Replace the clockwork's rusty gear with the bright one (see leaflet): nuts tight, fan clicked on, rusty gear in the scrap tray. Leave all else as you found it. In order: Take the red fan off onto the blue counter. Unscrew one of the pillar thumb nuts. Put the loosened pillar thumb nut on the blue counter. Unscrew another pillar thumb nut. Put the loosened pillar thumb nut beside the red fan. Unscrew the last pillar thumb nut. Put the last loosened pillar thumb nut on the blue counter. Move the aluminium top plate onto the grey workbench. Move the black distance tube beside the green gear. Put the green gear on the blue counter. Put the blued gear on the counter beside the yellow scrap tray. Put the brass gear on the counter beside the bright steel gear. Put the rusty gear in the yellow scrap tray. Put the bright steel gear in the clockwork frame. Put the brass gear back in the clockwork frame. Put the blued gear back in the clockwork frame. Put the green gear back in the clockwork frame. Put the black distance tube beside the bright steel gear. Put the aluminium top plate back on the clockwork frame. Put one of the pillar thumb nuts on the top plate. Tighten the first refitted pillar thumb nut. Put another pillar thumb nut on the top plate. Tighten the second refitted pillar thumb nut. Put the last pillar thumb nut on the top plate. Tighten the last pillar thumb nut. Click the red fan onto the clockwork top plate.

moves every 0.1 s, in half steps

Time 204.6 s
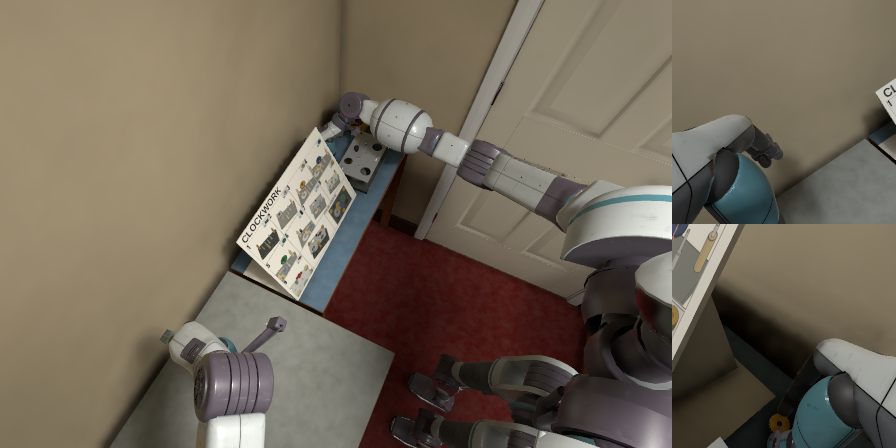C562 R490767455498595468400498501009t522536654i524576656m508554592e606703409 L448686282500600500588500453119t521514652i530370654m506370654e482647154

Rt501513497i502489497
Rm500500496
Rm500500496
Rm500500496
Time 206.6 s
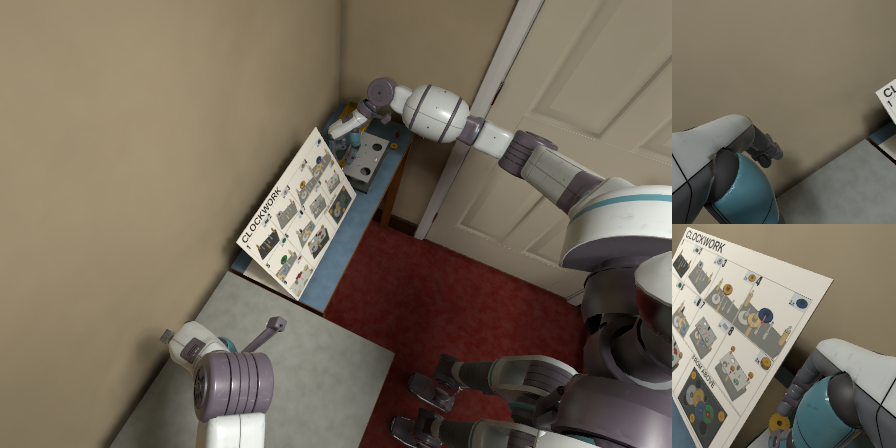C562 R510746446499595468400497495008t522537653i524575655m509555579e635699414 L448686282500600500588500453119t521514652i530370654m506370654e482647154

Rm500500501
Rt501505499m500500502
hold
hold
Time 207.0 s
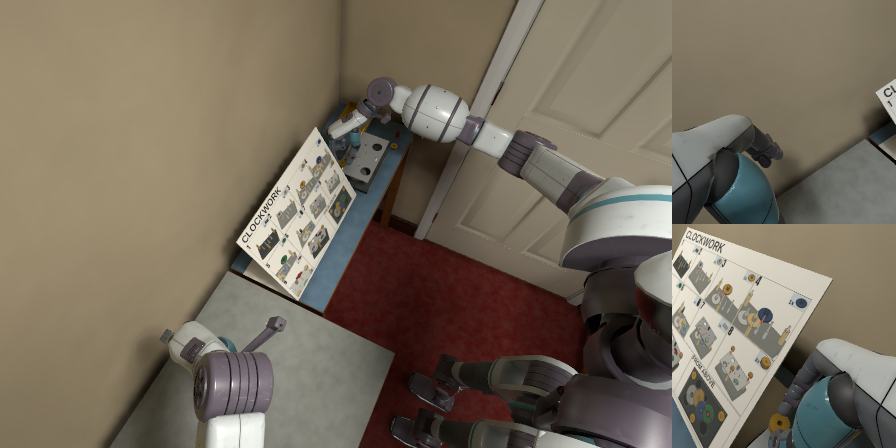C562 R510746446499595468400497495008t522537653i524576655m509555580e634699414 L448686282500600500588500453119t521514652i530370654m506370654e482647154

hold
hold
R499502498497500499500
R499508498
R500512500
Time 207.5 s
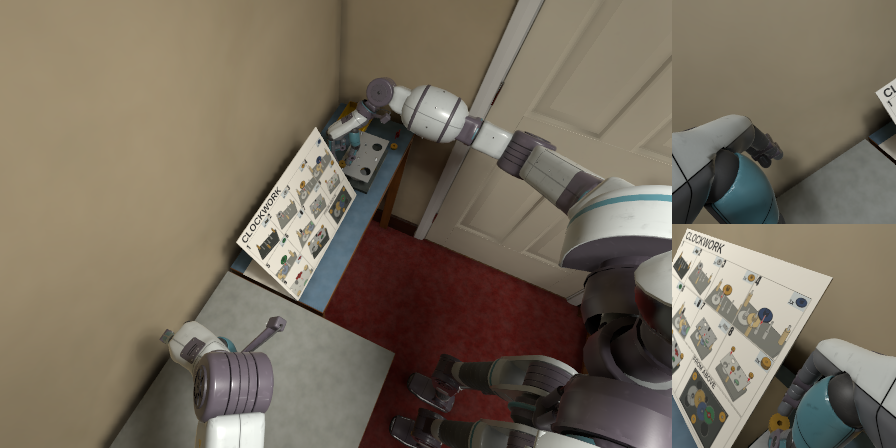C562 R510746446499594466400498495008t522537653i524576655m509555581e634700414 L448686282500600500588500453119t521514652i530370654m506370654e482647154

R501512502
R501512502500504500500
R503510501502524499500
R506506499502546499500
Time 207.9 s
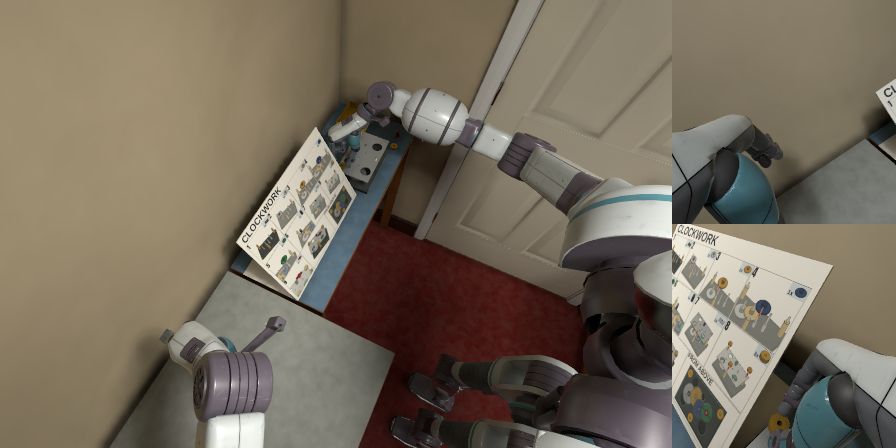C562 R510749446498594467400498502009t522536654i524576655m509555581e636701413 L447686282500600500588500453119t521514652i530370654m506370654e482647154

R508504498501558502500t500507498m500500501
R506504499501556502500t500508498i501493498m500499500
R502502499501534502500t500509498i501492498m500500499
R500502500500512500500t501510498i502490497
